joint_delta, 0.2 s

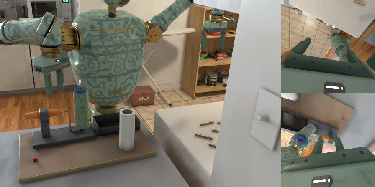R joints 130 62 -106 90 -121 126 -42, 495 -403 254, 1 -1 -100, 41 -91 1, 35. L joints 3 131 14 106 162 -101 52, 411 389 305, 0 0 -100, 0 -100 0, 110. Torso joints 283. Base. Camera 1393 -608 635, -78 48 -40, 51 86 4

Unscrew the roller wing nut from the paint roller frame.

R525481524537504553601500 B500500500
